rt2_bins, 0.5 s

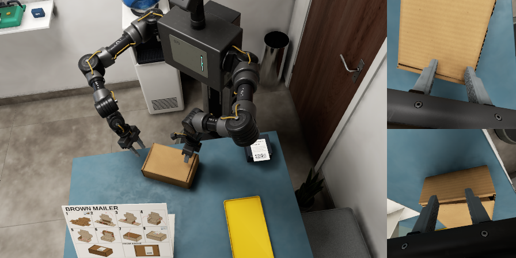R 554 -3 107, -1 47 -89, -96 -26 -13, 44. L 445 213 119, 22 -11 -97, -93 -31 -17, 44. Base. Camera 938 749 1489, -39 -37 -84, -61 79 -7

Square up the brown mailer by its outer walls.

0 129 130 102 149 76 138 154 134 177 108 103 68 118 152 128 128 128
